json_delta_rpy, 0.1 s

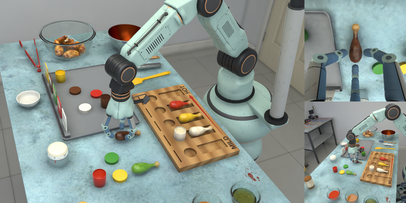R 497 124 36, -1 1 -100, 50 86 0, 43, tips 0 -29 146, 26 15 147, -25 15 147. Base. Camera 822 978 871, -36 -71 -61, -91 41 7

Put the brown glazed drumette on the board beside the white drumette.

{"arm": {"position": {"x": 0.3, "y": 0.1, "z": -0.8}, "grip": 0.25, "thumb": {"thumb_x": 0.0, "thumb_y": 3.4, "thumb_z": 0.0}, "index": {"index_x": -2.3, "index_y": -0.7, "index_z": 0.0}, "middle": {"middle_x": 2.9, "middle_y": -1.7, "middle_z": 0.1}}}
